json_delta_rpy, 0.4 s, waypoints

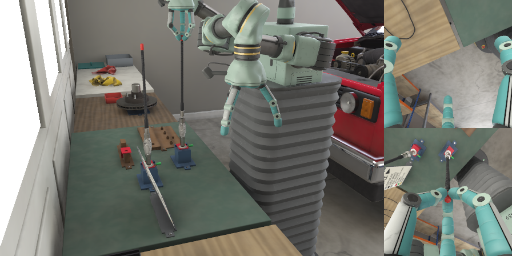R 426 -51 499, 0 -1 -100, -100 -9 0, 4, tips 0 -10 146, 8 4 146, -9 5 146. L 444 443 345, 0 0 -100, 0 -100 0, 142, tips 0 82 147, 71 -41 147, -71 -41 147. Base. Camera 840 1120 617, -34 -87 -35, -93 36 0

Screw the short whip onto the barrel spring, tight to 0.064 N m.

{"right": {"position": {"x": 0.3, "y": -1.4, "z": -4.5}, "grip": 0.10, "thumb": {"thumb_x": 0.0, "thumb_y": 18.3, "thumb_z": -11.3}, "index": {"index_x": -24.1, "index_y": -13.9, "index_z": -18.0}, "middle": {"middle_x": 23.9, "middle_y": -14.0, "middle_z": -18.8}}, "left": {"position": {"x": 0.1, "y": -0.3, "z": 0.1}, "rotation": {"roll": 0.1, "pitch": 0.0, "yaw": 0.0}}}
